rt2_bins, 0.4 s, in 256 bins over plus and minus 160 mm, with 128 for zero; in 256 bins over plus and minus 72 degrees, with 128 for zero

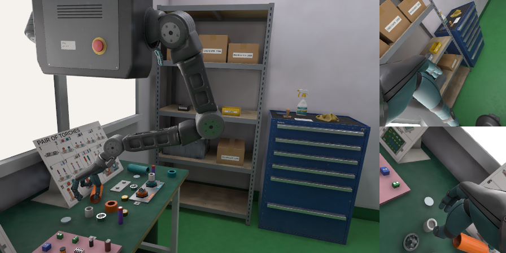R -12 62 83, 1 0 -100, -34 94 -1, 41, tips 15 19 124, 24 75 125, 7 75 125, -10 40 66. L 680 99 589, 0 1 -100, -82 58 0, 96, tips 15 12 123, 21 -106 124, 4 -106 125, -13 -107 122. Base. Camera -742 -505 563, 94 24 -22, 26 -97 4

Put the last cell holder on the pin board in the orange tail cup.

0 128 128 107 128 128 128 146 128 128 128 128 128 128 128 128 128 128 128 128 128 128 128 128 128 128 0 128 128 128 128 128 128 128 128 128 128 128 128 128 128 128
